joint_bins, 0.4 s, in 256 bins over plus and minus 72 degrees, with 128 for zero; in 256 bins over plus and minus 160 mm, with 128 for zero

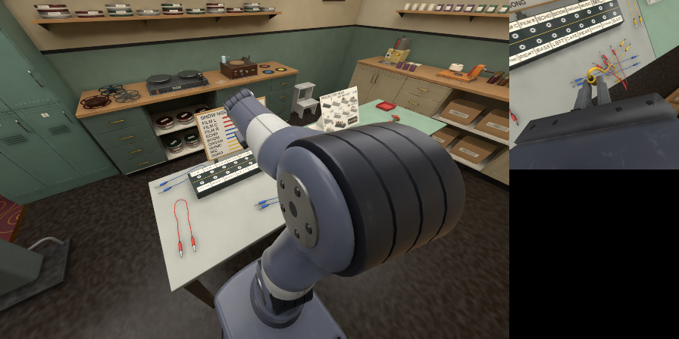R joints 13 2 96 -26 62 3, 423 -169 389, 27 -45 -85, -19 -89 41, 13. Torso joints 584. Base. Head -31 45. Camera 9 111 762, 60 -37 -71, -52 -85 0

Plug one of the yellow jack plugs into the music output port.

103 143 134 114 131 154 1 128 128 128 128 128 128
